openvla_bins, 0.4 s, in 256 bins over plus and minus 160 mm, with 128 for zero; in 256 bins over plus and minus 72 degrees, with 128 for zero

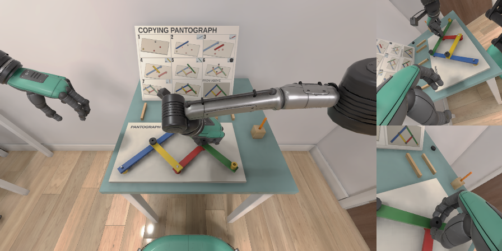R 52 50 501, -1 63 77, 86 -38 32, 16, tips 15 30 124, 24 62 125, 6 61 125, -10 43 56, -22 42 51. L -333 -27 428, 0 65 76, -99 12 -10, 50, tips 15 -14 124, 24 -80 125, 6 -80 126, -10 -40 66, -21 -39 59. Base. Head 0 40. Camera 474, 0 -64 -77

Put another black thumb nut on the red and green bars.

128 128 128 128 128 128 40 126 117 132 129 135 131 128 132 129 128 128 128 128 128 128 128 128 128 128 128 128 133 128 128 128 128 128 128 128 128 128 128 128 128 128 128 128 128 128 128 128 128
